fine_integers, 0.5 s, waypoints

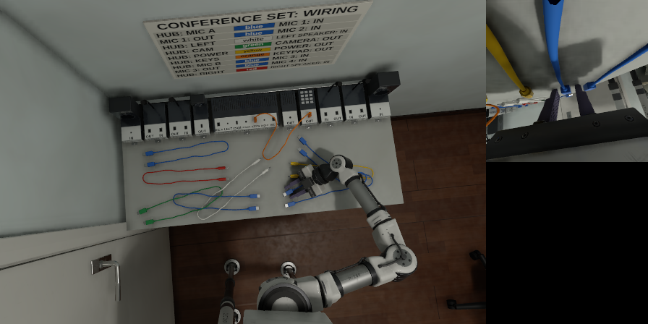R 554 -69 15, -41 71 -57, -86 -51 -1, 31. Base. Camera 489 109 1319, 13 1 -99, 4 -100 0
55415,-6906,1529,-21243,11984,10957,3098,0,0,0

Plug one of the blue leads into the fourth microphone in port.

55414,-6909,1528,-21240,11984,10950,0,16,-6,-1
